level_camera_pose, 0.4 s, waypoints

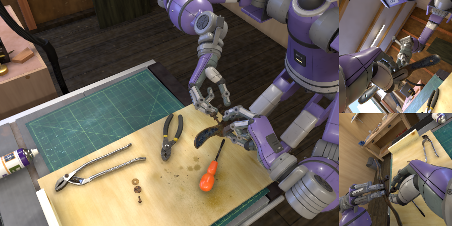R 127 553 510, 53 36 -77, -85 31 -43, 21, tips 15 29 124, 24 65 126, 6 65 125, -10 40 66. L 148 565 450, -67 49 56, 9 80 -59, 24, tips 15 -29 124, 24 -66 125, 6 -71 125, -10 -43 55. Camera 1618, 0 75 66, 100 -1 0
R532638377553536423415531457021t500500500i500500500m500500500r500500500 L537641362433549556509580441024t500500500i500500500m500500500r500500500

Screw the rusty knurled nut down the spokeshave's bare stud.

R531638377554537424416531455011t500505500i500494500m501495500 L537641362433549556509580441009t501477492i498508498m500516493r500501501
